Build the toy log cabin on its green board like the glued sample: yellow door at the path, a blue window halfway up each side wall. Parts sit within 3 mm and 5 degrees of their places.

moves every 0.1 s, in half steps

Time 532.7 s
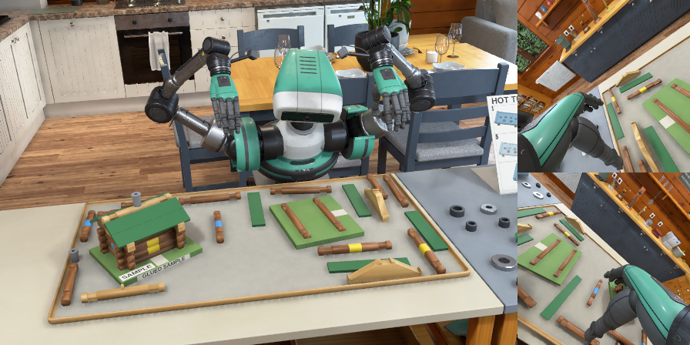C525 R476632621500600500522500403096t515488623i521606624m504606625r487607622l472604602e415637683 L578628603500600501478499598096t515512623i521394624m504394625r487393622l472396602e621632673

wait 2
Li501500500r500511501l500502501
Li502500500m501500500r500542494l502524507
Lm502500500r502564467l506554496
Li502500500r503553448l507562468
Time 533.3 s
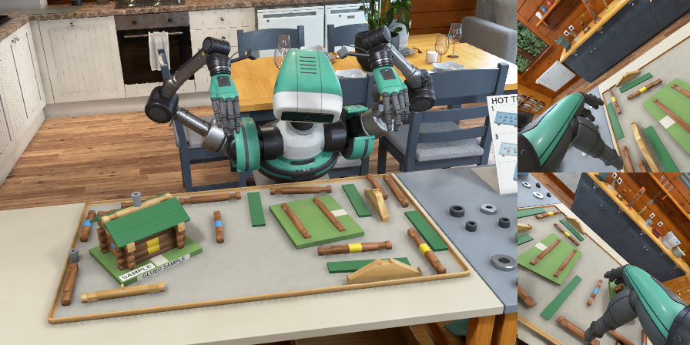C525 R476632621500600500522500403096t515488623i521606624m504606625r487607622l472604602e415637683 L578628603500600501478499598096t515512623i522395624m504394625r487420621l473409608e621632673

Lr502525452l504540454
Ll502514464
hold
Lr500500498l501500497
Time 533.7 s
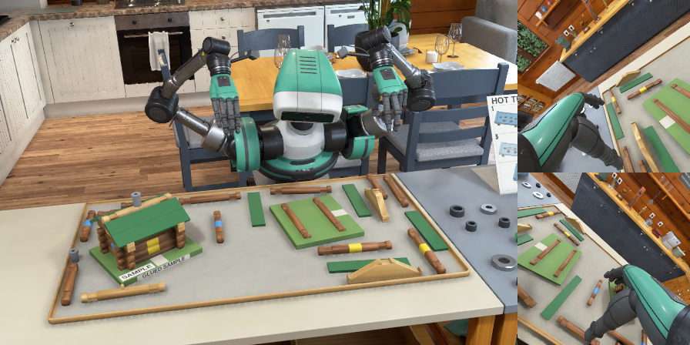C525 R476632621500600500522500403096t515488623i521606624m504606625r487607622l472604602e415637683 L578628603500600501478499598096t515512623i524395624m506394625r490460567l478462564e621632673

Lr500500499l501500498
Ri501500500r500489501l500498501 Ll501500498
Ri502500500m501500500r500458494l502476507
Rm502500500r502436467l506446496 Ll500500498
Rm502500500r503447447l507438468
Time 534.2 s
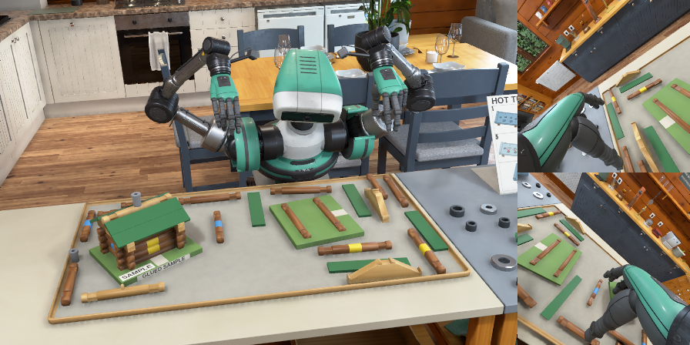C525 R476632621500600500522500403096t515488623i523605624m505606625r488565615l474579609e415637683 L578628603500600501478499598096t515512623i524395624m506394625r490460566l479462562e621632673

Ri501500500r502475452l504460454
Ll500499499
Rl501500485
Rr500500498l501500497
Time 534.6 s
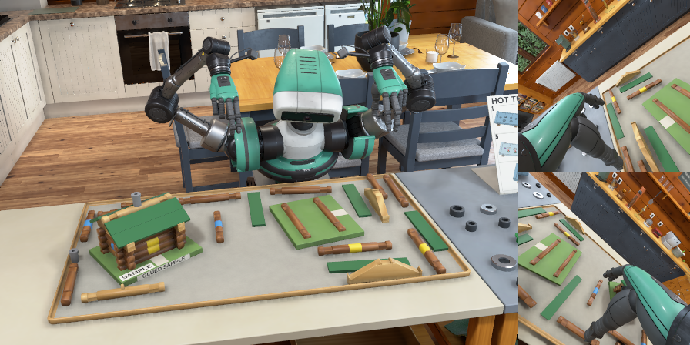C525 R476632621500600500522500403096t515488623i524605624m506606625r490540568l478539564e415637683 L578628603500600501478499598096t515512623i524395624m506394625r490460566l478461560e621632673

R500492504l501500498 L500490504e498502490
R498474508498500500500e498474516 L498472508498500500500e492502478
R498454510r500500499l500500498e500450526 L498450510e486490474
R498442510498500500500l500500498e502436528 L498440510498500500500e478480476
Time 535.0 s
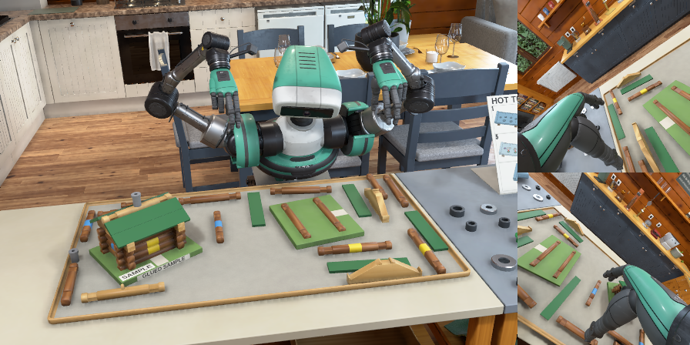C525 R476627622500600499522499403096t515488623i524605624m506606625r490540567l479539562e415631686 L578622604500600500478500598096t515512623i524395624m506394625r490460566l478461560e619632670

R500444504e500434524 L498444506e476474482
R500454498e500438518 L500456500e480472488
R500462494e498442516 L502464494e488468498
R500464494e496444516 L502466492e490466502
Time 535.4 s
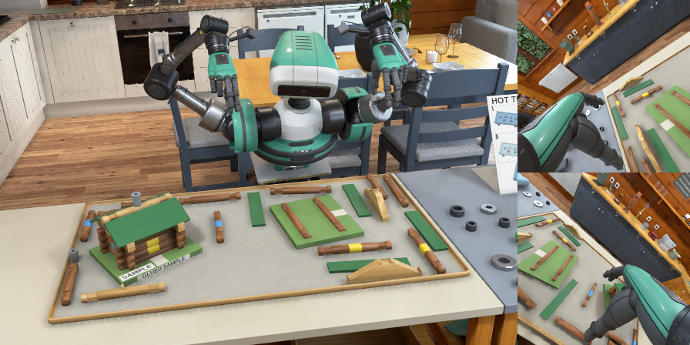C525 R476617623500600499522499403096t515488623i524605624m506606625r490540566l478539560e416618690 L578612605500600500478500598096t515512623i524395624m506394625r490460566l478461560e615625667

R500472494e494446514 L502474494502500500500e494470504
R502488494502500500500e494462508 L500492494e498484502
R502502494 L500506494
L502508494
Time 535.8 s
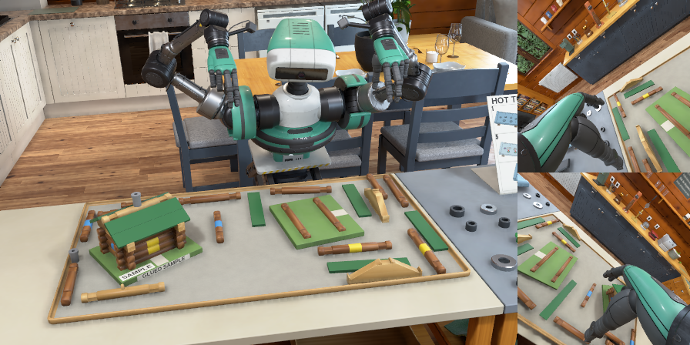C525 R476614622500600500522500403096t515488623i524605624m506606625r490540566l478539560e415610692 L578609604500600501478499598096t515512623i524395624m506394625r490460566l478461560e615622668

L502500496
hold
hold
B500498500
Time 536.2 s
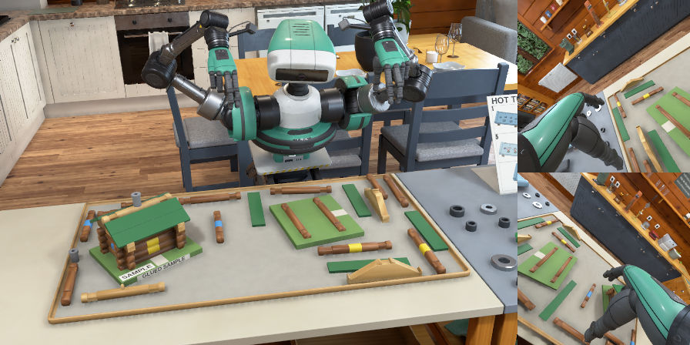C525 R476614621500600500522500403096t515488623i524605624m506606625r490540566l478539560e415610692 L578609603500600501478499598096t515512623i524395624m506394625r490460566l478461560e615622668

B499492502
B499485503
B498478505
B498471506
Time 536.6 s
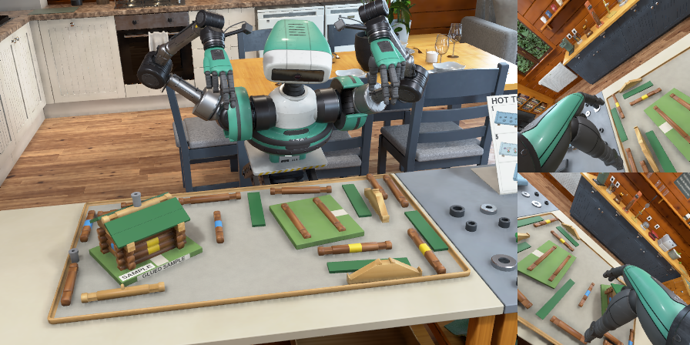C525 R472614620500600500523500403096t515488623i524605624m506606625r490540566l478539560e410610690 L574609603499600501477499597096t515512623i524395624m506394625r490460566l478461560e610622668

B498464508
B498459508
B497453510
B496448511
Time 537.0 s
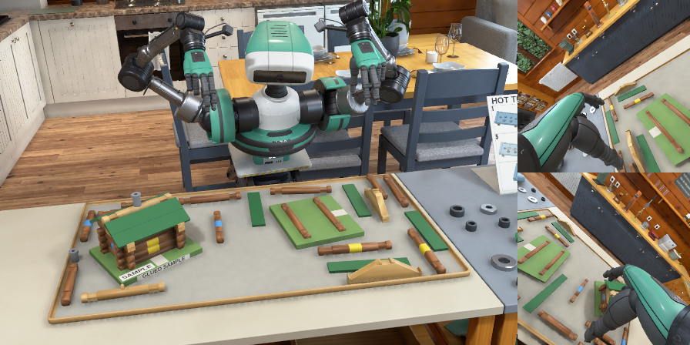C525 R458614616500600500526500403096t515488623i524605624m506606625r490540566l478539560e394610685 L561609601499600501475499597096t515512623i524395624m506394625r490460566l478461560e595622667

B496444512
B496441512
B497438513
B496436513
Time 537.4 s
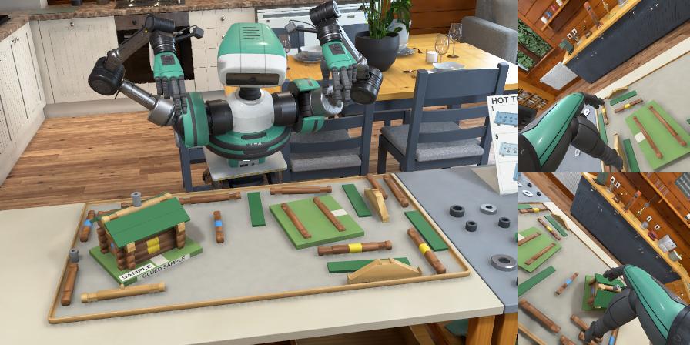C525 R438614611500600500529500404096t515488623i524605624m506606625r490540566l478539560e372610676 L542609599499600500471499596096t515512623i524395624m506394625r490460566l478461560e574622666

B496435513
B496435514
B497436514
B496438513
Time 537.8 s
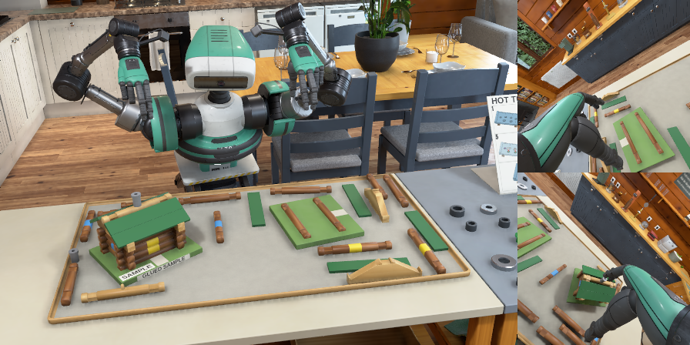C525 R417614603500600500533500406096t515488623i524605624m506606625r490540566l478539560e348610666 L520609596500600500468499595096t515512623i524395624m506394625r490460566l478461560e550622664

B496440512
B496444512
B497448511
B497453510
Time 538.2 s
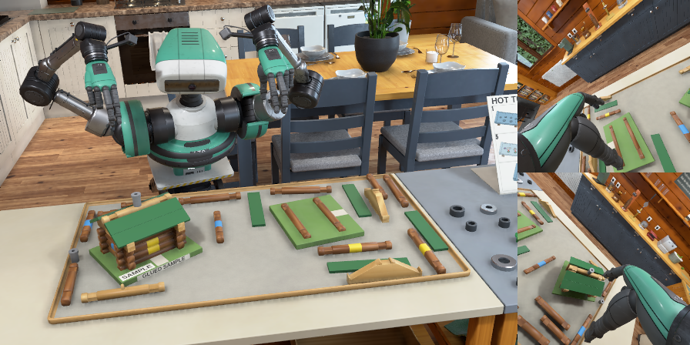C525 R398614596500600500536500407096t515488623i524605624m506606625r490540566l478539560e328610657 L501609592500600500465499593096t515512623i524395624m506394625r490460566l478461560e529622661

B497458509
B498464507
B498470506
B498477505
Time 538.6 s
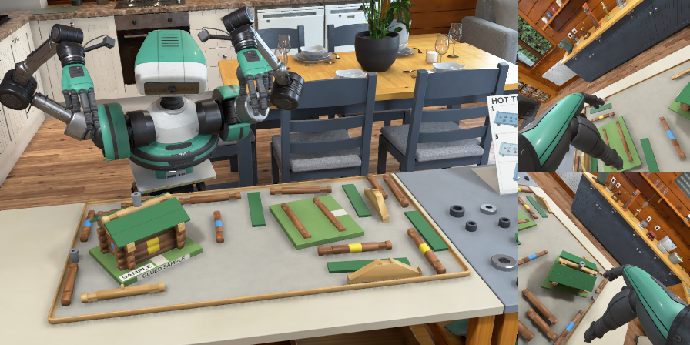C525 R386614590500600500538500408096t515488623i524605624m506606625r490540566l478539560e314610650 L489609589500600501462499593096t515512623i524395624m506394625r490460566l478461560e516622659

B499484503
B500492501
hold
hold
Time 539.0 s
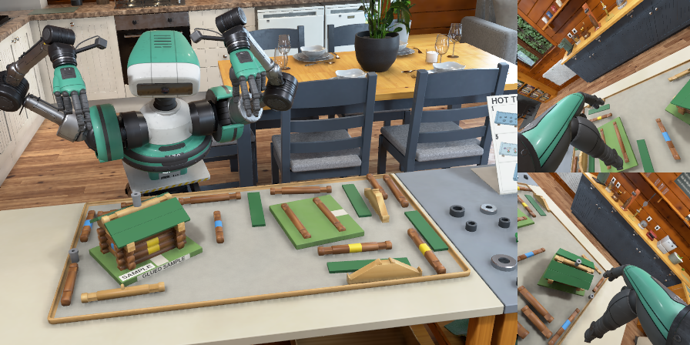C525 R382614589500600500539500408096t515488623i524605624m506606625r490540566l478539560e310610648 L486609588500600501462499592096t515512623i524395624m506394625r490460566l478461560e512622658

hold
hold
hold
hold
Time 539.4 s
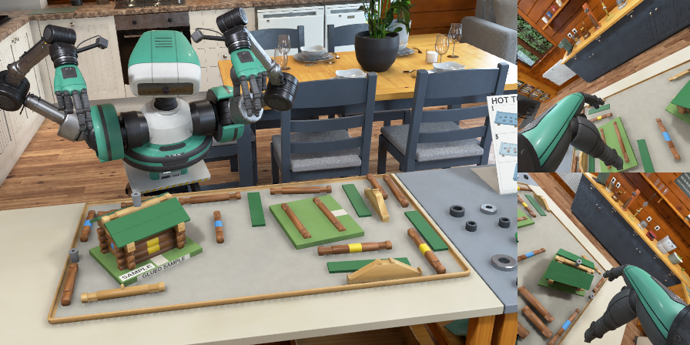C525 R382614589500600500539500408096t515488623i524605624m506606625r490540566l478539560e310610648 L486609588500600500462499592096t515512623i524395624m506394625r490460566l478461560e512622658

hold
E503503
E521518
E548541
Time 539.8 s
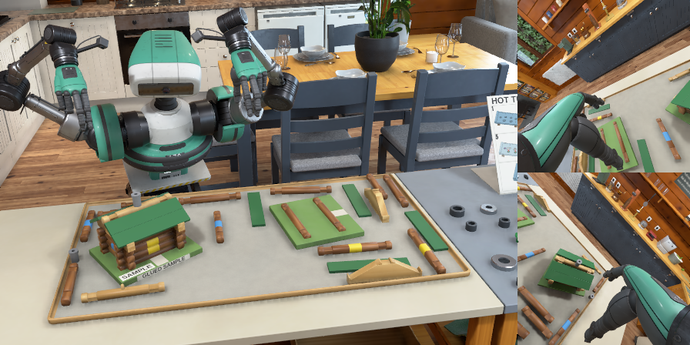C525 R383614589500600500539500408096t515488623i524605624m506606625r490540566l478539560e310610648 L487609588499600500462499592096t515512623i524395624m506394625r490460566l478461560e512622658

E573563
E581569
E564555
hold
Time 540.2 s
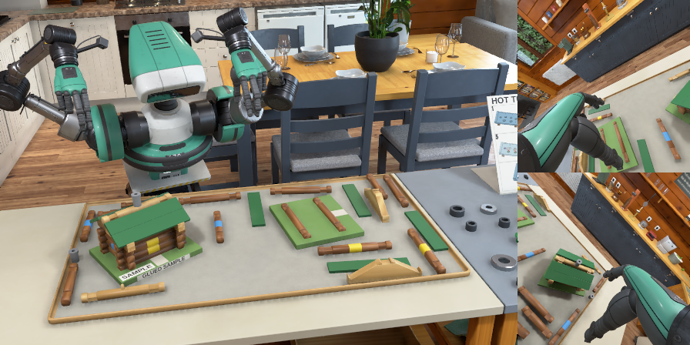C525 R383614589500600500539500408096t515488623i524605624m506606625r490540566l478539560e310610648 L487609588499600500462499592096t515512623i524395624m506394625r490460566l478461560e512622658

hold
hold
hold
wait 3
R502500501
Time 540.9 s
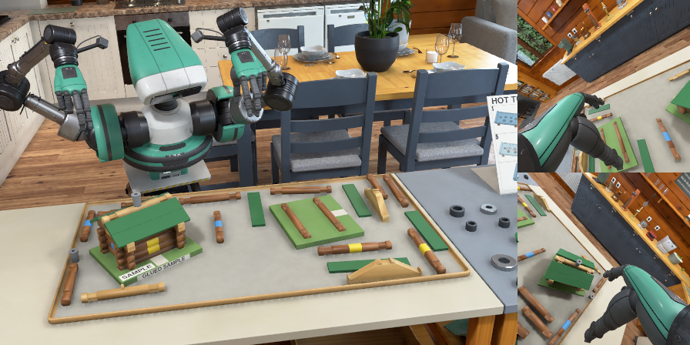C525 R383614589500600500539500408096t515488623i524605624m506606625r490540566l478539560e310610648 L487609588499600500462499592096t515512623i524395624m506394625r490460566l478461560e512622658

R505502503501498503500e505488515
R510502503501496503500e514472536
R508502502e521462556
R501498503500500500500e523462564
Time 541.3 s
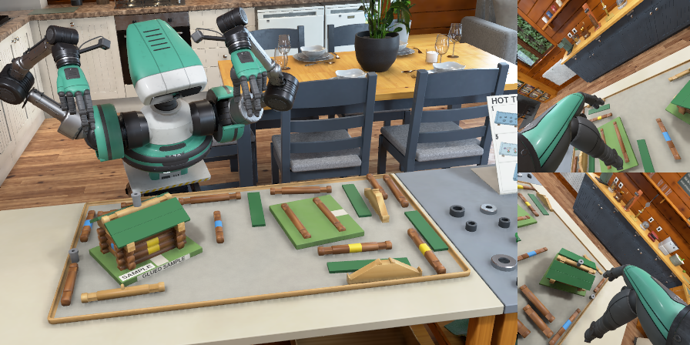C525 R384614589498600500540501408096t515488623i524605624m506606625r490540566l478539560e313605654 L486609588499600501462499592096t515512623i524395624m506394625r490460566l478461560e512622658

R493496500499502497500e521468563
R489494498498504496500e517480547
Re508490526
hold
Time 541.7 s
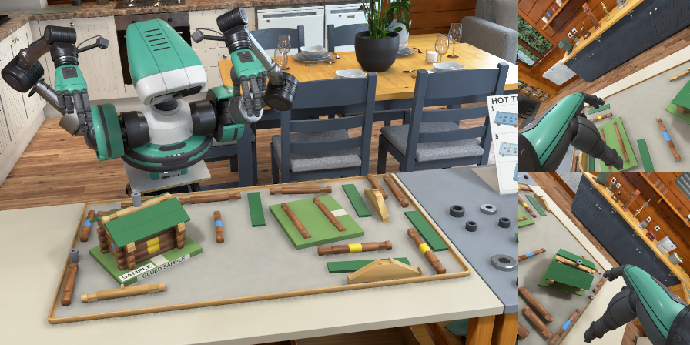C525 R383614589500600500539500408096t515488623i524605624m506606625r490540566l478539560e316601664 L487609588499600500462499592096t515512623i524395624m506394625r490460566l478461560e512622658

hold
hold
hold
R496498500
R486494496499500497500
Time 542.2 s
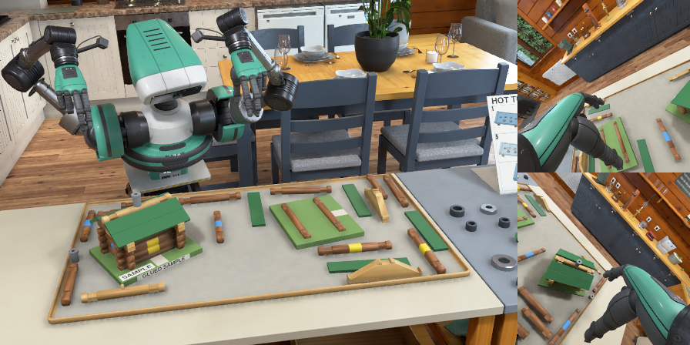C525 R383614589500600500539500408096t515488623i524605624m506606625r490540566l478539560e316601664 L487609588499600500462499592096t515512623i524395624m506394625r490460566l478461560e512622658

R472490493499502495500
R453488489499502490500e476524505
R435486485498502487500e468534507
R418486483497502482500e460546505
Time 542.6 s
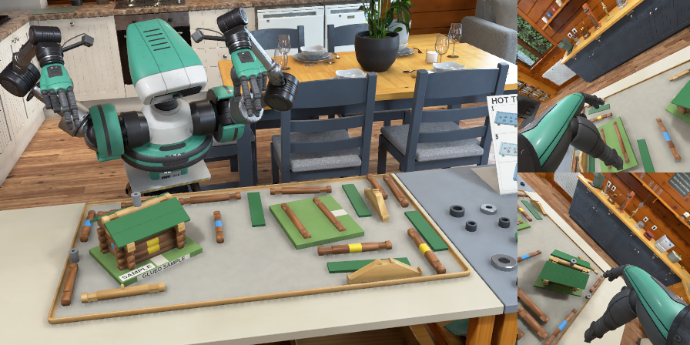C525 R374611587506600498537496407096t515488623i524605624m506606625r490540566l478539560e311605665 L487609588499600500462499592096t515512623i524395624m506394625r490460566l478461560e512622658

R406494478498500480500e454558499
R399504474499498478500e454568492
R397516471499496478500e453576485
R400530465499492478500e457582478
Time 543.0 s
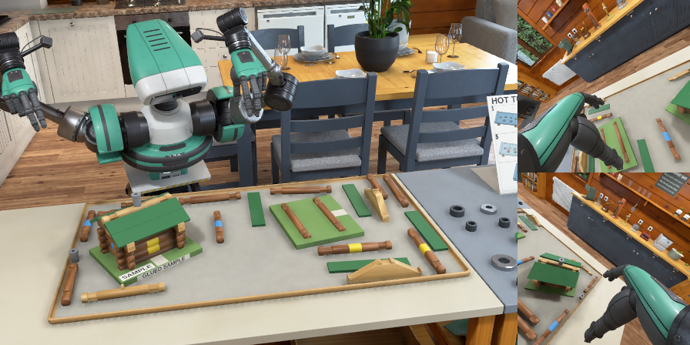C525 R355612581523597497537488408096t515488623i524605624m506606625r490540566l478539560e302619663 L487609588499600500462499592096t515512623i524395624m506394625r490460566l478461560e512622658

R410546460500488479500e464586466
R427560454502484480500e472588452
R450570446501478482500e483584442
R477574440501472487500e494576430
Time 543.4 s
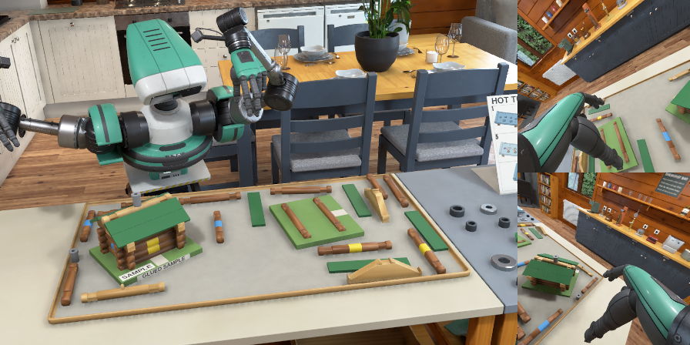C525 R340622572538593500545482413096t515488623i524605624m506606625r490540566l478539560e296637654 L486609588499600500462499592096t515512623i524395624m506394625r490460566l478461560e512622658

R504574437500468493500e506568421
R532566436498466496500e517552410
R552560438496464502500e529538410
R570546443493462508500e538524409
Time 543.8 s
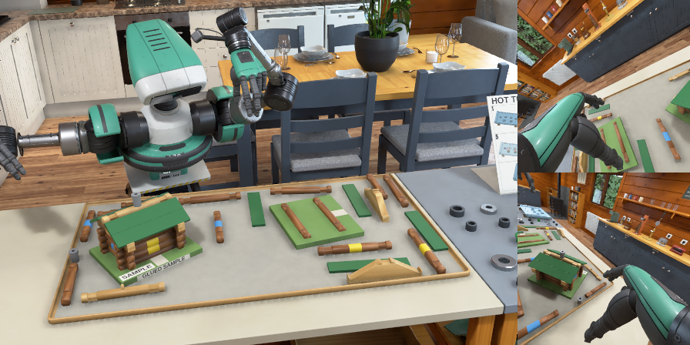C525 R344636559540591508564479426096t515488623i524605624m506606625r490540566l478539560e299649637 L486609588500600500462499592096t515512623i524395624m506394625r490460566l478461560e512622658

R580536449493460512500e545508413 Le499500502
R583520456489462515500e549490422 Le499500502
R583504465486466520500e548478433
R576498472487468523500e547472442
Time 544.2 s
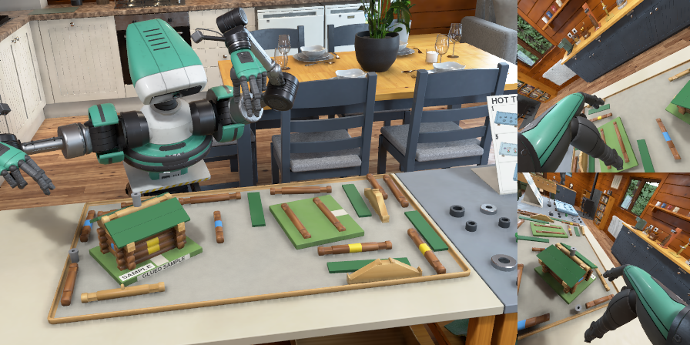C525 R360642550527596512584483448096t515488623i524605624m506606625r490540566l478539560e309648620 L487610588500600501462499592096t515512623i524395624m506394625r490460566l478461560e512622658

R569490477486472524500e546464453
R557486485484476523500e543460465 Le500498500
R548484488485480522500e538464474
R537484491487484518500e532466481
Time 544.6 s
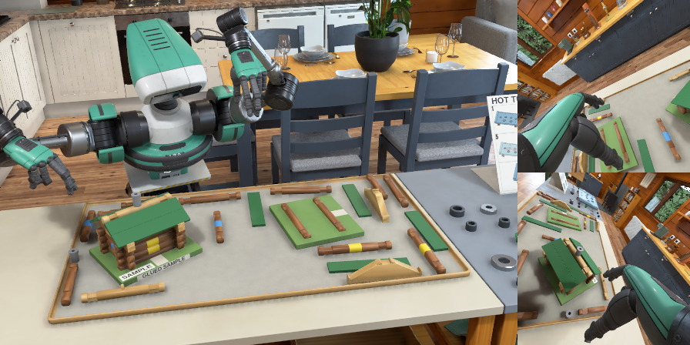C525 R372640546509599505594493466096t515488623i524605624m506606625r490540566l478539560e318640612 L487609588500600500462499592096t515512623i524395624m506394625r490460566l478461560e512622658

R527484493491488516500e527470485
R518486497493492512500e519478490
R512490500494494506500e511484497
hold
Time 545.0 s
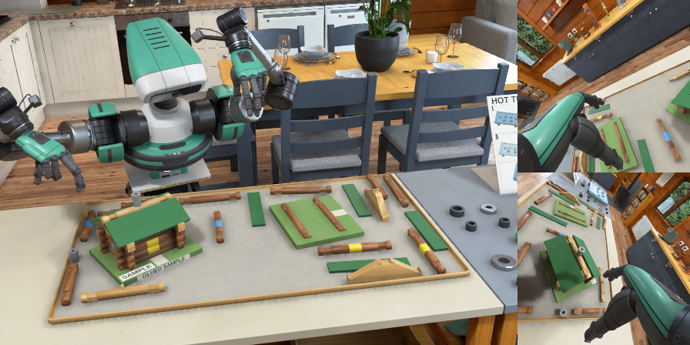C525 R376637544500600501596500472096t515488623i524605624m506606625r490540566l478539560e322635610 L487609588499600500462499592096t515512623i524395624m506394625r490460566l478461560e512621658

hold
R501496498500500500500
hold
R501498503t500501500i500497501m500499500
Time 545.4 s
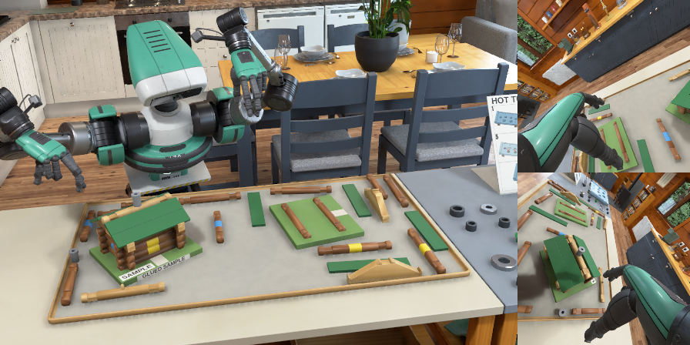C525 R377637544500600500596500473096t515488623i524605624m506606625r490540566l478539560e323635610 L486609588499600500462499592096t515512623i524395624m506394625r490460566l478461560e512622658

R499488502t500506501i500490501m500493500
R500474500t500512501i500485501m500488500
R502486492499494502500t500514501i500488500m500488500
R505516480500486504500t500513500i500490500m500488500
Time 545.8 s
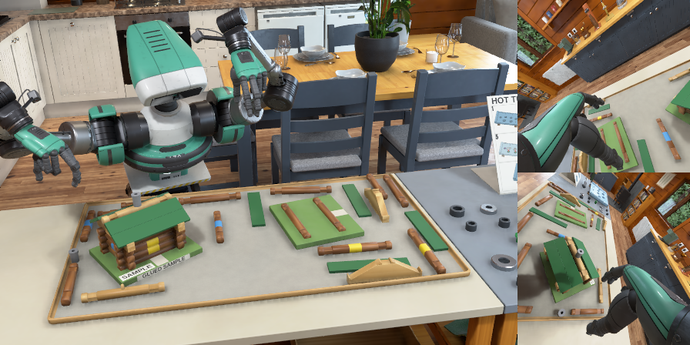C525 R377634544500600500597500474080t515499624i524591626m506596625r490540566l478539560e325633609 L486609588499600500462499592096t515512623i524395624m506394625r490460566l478461560e512622658

R505554468501482505500t500512500i500489500m500488500
R507578465501478505500t500513500i500488500m500488500
R507590465501478505500t500513500i500489500m500488500
R507590465499478506500t500511500i500488500m500488500
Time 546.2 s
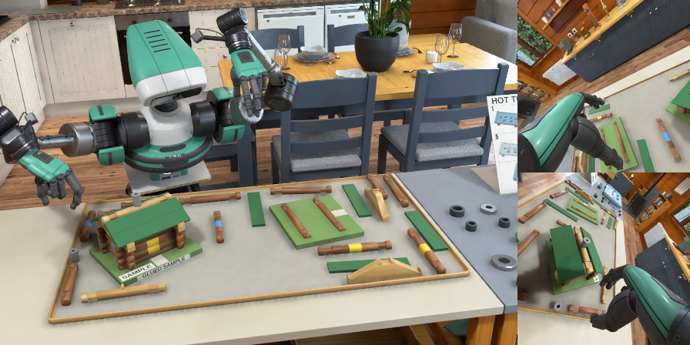C525 R378648537496600501599504489051t515514624i524578626m506581625r490540566l478539560e329637604 L487609588499600501462499592096t515512623i524395624m506394625r490460566l478461560e512622658

R507590465499478506500t500510500i500489500m500488500e524520482
R508590466499478506500t500509500i500494500m500490500e530520480
R507590467499478506500t500502500i500496500m500495500e533520480
R506594469499478506500t500503500m500497500e536526477
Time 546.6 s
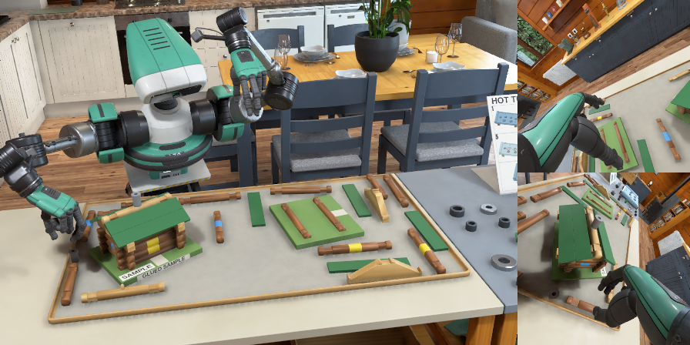C525 R379667529491600499600509505030t515524624i524569626m506569625r490540566l478539560e335641600 L486609588500600500462500592096t515512623i524395624m506394625r490460566l478461560e512621658

R505586468500480504500i500497499e540526479
R505572475498484503500t500499500i500499500e535522483
R502556485498490503500t500502500i500501500e525518489
R501538494497494501500i500501500
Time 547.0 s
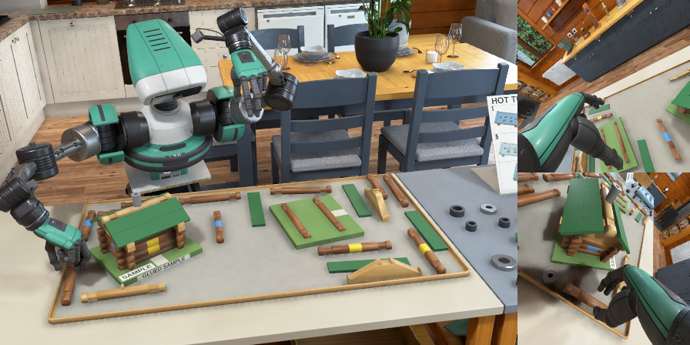C525 R380683524489599497598511516028t515524624i524567625m506568625r490540566l478539560e343646597 L487609588500600500462500592096t515512623i524395624m506394625r490460566l478461560e512621658

R499528497
hold
hold
hold
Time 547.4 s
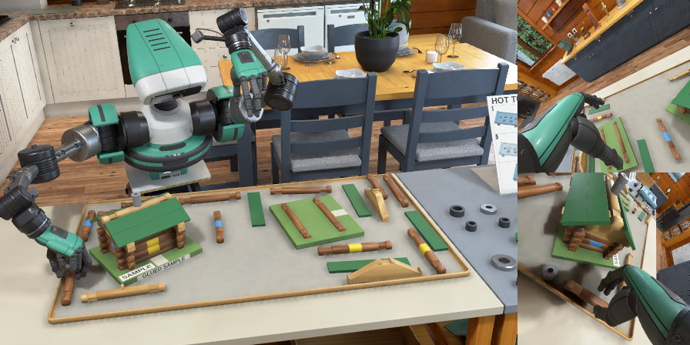C525 R380687523489599497598512517026t515526624i524567625m506568625r490540566l478539560e343648596 L487609588499600501462499592096t515512623i524395624m506394625r490460566l478461560e512622658

hold
hold
hold
R499498502
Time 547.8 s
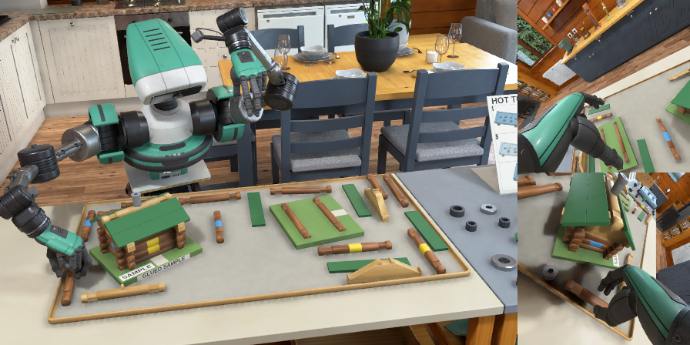C525 R380687523489599497598512517026t515526624i524567625m506568625r490540566l478539560e343647596 L486609588499600500462499592096t515512623i524395624m506394625r490460566l478461560e512622658

hold
hold
hold
R501514498500498504500t500499500i500502500m500501500
